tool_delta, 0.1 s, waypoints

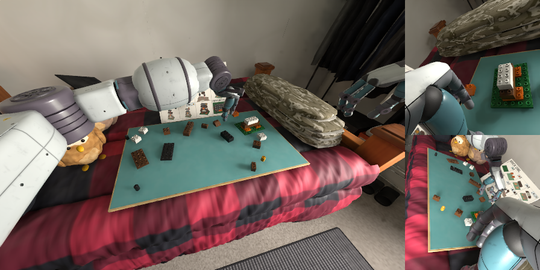R 513 238 373, 0 100 -1, -94 1 35, 45, tips 21 25 153, 34 91 155, 9 91 155. L 129 376 561, 0 100 2, -57 2 -82, 28, tips 21 -24 153, 22 -90 155, 8 -55 92. Camera 481, 0 68 74, 100 0 0

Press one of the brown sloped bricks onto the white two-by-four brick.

R499501500500500500501t500500500i500500500m500501501 L480514504500501528499t500499500i500499500m500500500
